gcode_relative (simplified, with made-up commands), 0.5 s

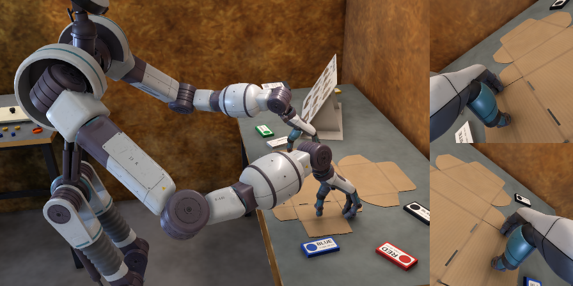R 812 -149 28, -15 -2 -99, 98 11 -15, 70, tips 21 13 154, 29 104 154, 6 103 155. L 773 255 27, -14 -2 -99, -98 -11 14, 65, tips 21 -16 153, 30 -101 155, 6 -101 155. Base. Camera 487 -1345 946, -4 88 -47, 100 0 -7

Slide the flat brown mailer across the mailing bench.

T1 G91 G1 X-68.9 Y-4.3 Z-0.2 A-0.1 B-0.1 C-3.6 S69.2
T1 M100 (index) 0.5 -1.1 -0.1
T2 G91 G1 X-42.4 Y-3.4 Z1.1 A-0.1 B0.2 C-3.8 S64.1
T2 M100 (index) 0.0 0.9 0.1
